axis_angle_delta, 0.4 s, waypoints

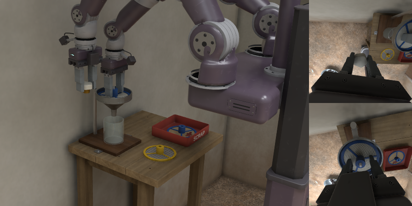R 528 13 213, 0 0 -100, 0 -100 0, 52. L 477 214 294, 0 0 -100, -17 -99 0, 36. Base. Camera -432 1190 746, 52 -78 -36, -82 -57 4

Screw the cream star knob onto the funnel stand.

right position: -0.6 -1.1 6.3
left position: 0.1 -0.5 0.0; rotation: -0.04 0.06 -1.00 0.8; gripper: 0.1
base: 0.0 0.0 0.0
